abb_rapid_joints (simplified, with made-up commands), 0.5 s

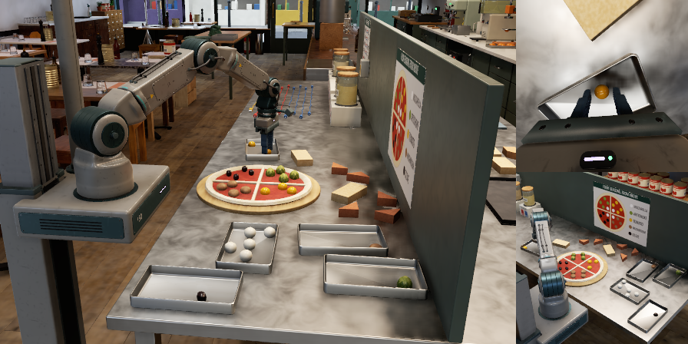R joints -56 60 2 59 -2 61 74, 430 565 23, 1 1 -100, -27 -96 -1, 40. Torso joints 556. Base. Camera 607 -1195 564, -11 94 -34, 99 12 0
MoveAbsJ [-55.8,60.3,2.1,58.6,-2.2,60.7,73.7], v10, fine, tool0;
g_MoveTo 40.4;
Set_torso [556.1];
Set_base [0.0,0.0,0.0];

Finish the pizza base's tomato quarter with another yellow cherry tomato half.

MoveAbsJ [-55.7,60.6,2.1,58.4,-2.2,60.6,73.7], v10, fine, tool0;
g_MoveTo 24.4;
Set_base [-0.1,0.0,0.0];
